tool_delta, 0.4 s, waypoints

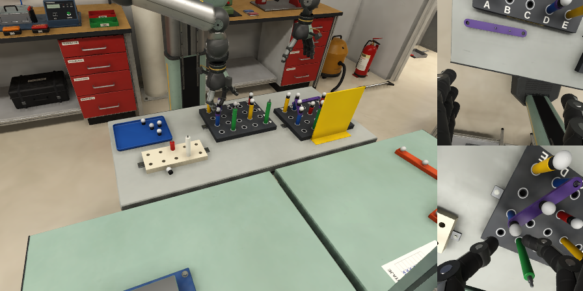R 20 563 898, 5 100 6, 58 -7 81, 29, tips 0 -24 145, 23 102 129, 0 23 147, -23 97 134. L 378 488 1210, 0 100 0, -87 0 -50, 126, tips 0 76 145, 23 -74 147, 0 -74 147, -23 -74 147. Base. Camera 1540, 3 65 76, 100 -4 0

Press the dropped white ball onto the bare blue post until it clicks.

R499462492501501469501t500500500i500499501m500501500r500505495 L500501500500500500500 B500500500
